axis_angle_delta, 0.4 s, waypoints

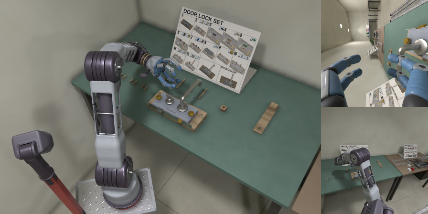R 619 -324 207, -73 -67 -13, 10 8 -99, 59, tips 18 -37 138, 18 38 138, -18 38 138, -18 -38 138. Base. Camera -295 -185 1143, 64 -3 -77, -17 -98 -10

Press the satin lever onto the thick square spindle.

position: -0.2 0.3 0.6; rotation: -0.48 0.52 -0.70 0.3; gripper: 5.9; thumb: 0.0 0.0 0.0; index: 0.0 0.0 0.0; middle: 0.0 0.0 0.0; ring: 0.0 0.0 -0.1
base: 0.0 0.0 0.0
